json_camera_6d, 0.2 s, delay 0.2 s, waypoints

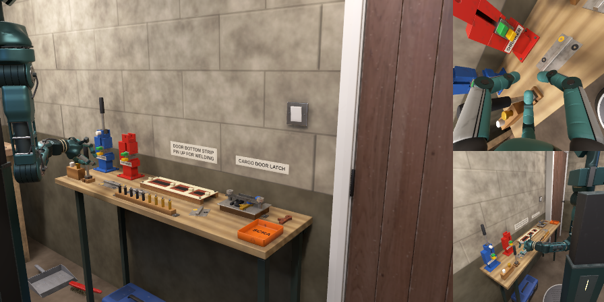R -653 45 1791, 50 49 72, -31 87 -38, 36, tips 0 -26 153, 23 13 153, -23 13 153. Base. Camera 577, -1 -97 -23
{"arm": {"position": [-0.653, 0.045, 1.791], "rotation": [0.809, 0.031, -0.586, -0.308, 0.873, -0.379], "gripper": 0.036, "thumb": [0.000, -0.026, 0.153], "index": [0.023, 0.013, 0.153], "middle": [-0.023, 0.013, 0.153]}, "base": [0.000, 0.000, 0.000]}

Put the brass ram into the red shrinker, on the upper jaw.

{"arm": {"position": [-0.737, 0.046, 1.791], "rotation": [0.830, -0.030, -0.556, -0.373, 0.711, -0.596], "gripper": 0.036, "thumb": [0.000, -0.026, 0.153], "index": [0.023, 0.013, 0.152], "middle": [-0.023, 0.013, 0.153]}, "base": [0.000, 0.000, -0.001]}
